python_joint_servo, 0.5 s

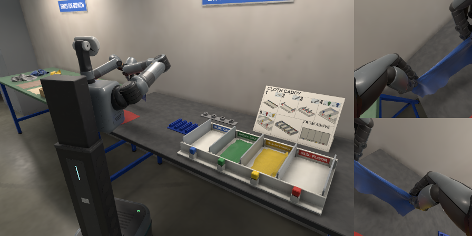R joints 104 42 -93 97 72 -84 107, 636 -19 203, 0 0 -100, 88 -47 0, 0, tips 15 44 122, 24 54 126, 6 58 124, -13 50 121. L joints 65 44 -40 82 65 -74 12, 721 141 204, 0 0 -100, -87 49 -1, 0, tips 15 -41 122, 24 -53 126, 6 -58 123, -13 -48 121. Torso joints 602. Base. Camera -912 -798 728, 86 29 -43, 30 -95 -4
right.servo_j([1.822, 0.728, -1.622, 1.700, 1.257, -1.472, 1.870])
right.gripper.move(0.000)
right.move_thumb(0.015, 0.044, 0.122)
right.move_index(0.024, 0.054, 0.126)
right.move_middle(0.006, 0.058, 0.124)
right.move_ring(-0.013, 0.050, 0.121)
left.servo_j([1.130, 0.770, -0.690, 1.428, 1.132, -1.286, 0.210])
left.gripper.move(0.000)
left.move_thumb(0.015, -0.041, 0.122)
left.move_index(0.024, -0.053, 0.126)
left.move_middle(0.006, -0.058, 0.123)
left.move_ring(-0.013, -0.048, 0.121)
torso.move(0.602)
base.move(0.000, 0.000, 0.000)

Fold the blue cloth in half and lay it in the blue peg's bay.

right.servo_j([1.884, 0.724, -1.594, 1.785, 1.337, -1.579, 1.994])
right.move_thumb(0.022, 0.072, 0.107)
right.move_index(0.022, 0.030, 0.115)
right.move_middle(0.006, 0.050, 0.120)
left.servo_j([1.095, 0.843, -0.630, 1.544, 1.205, -1.341, 0.172])
left.move_thumb(0.021, -0.070, 0.106)
left.move_index(0.022, -0.029, 0.114)
left.move_middle(0.006, -0.051, 0.120)
torso.move(0.601)
